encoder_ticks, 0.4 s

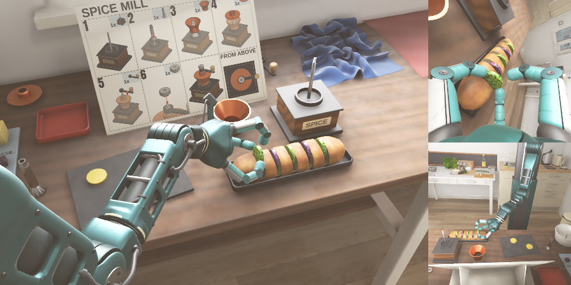R joints 30 9 84 -11 -43 100, 457 -363 73, 7 -89 -44, -85 -29 45, 42, tips 0 -33 138, 20 12 135, -28 16 138. Torso joints 707. Base. Camera -111 -169 681, 71 -12 -70, -19 -98 -3
2394,2146,3008,1924,1562,3184,42,0,-33,138,20,12,135,-28,16,138,707,0,0,2048

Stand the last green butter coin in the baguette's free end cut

2442,2180,3013,2076,1453,3120,27,0,-29,136,20,12,134,-21,12,135,707,0,0,2048
